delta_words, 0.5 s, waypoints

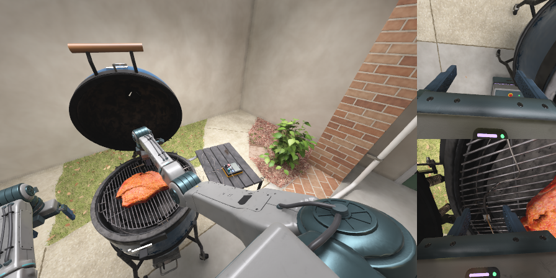R -358 578 604, -17 96 21, 39 26 -88, 60. L -648 637 265, 0 100 0, 83 0 56, 110. Camera 656, 0 58 81, 100 0 0

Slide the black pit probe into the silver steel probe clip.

R right 29 up 53 near 26 tipaway 0 L right 0 tipaway 0
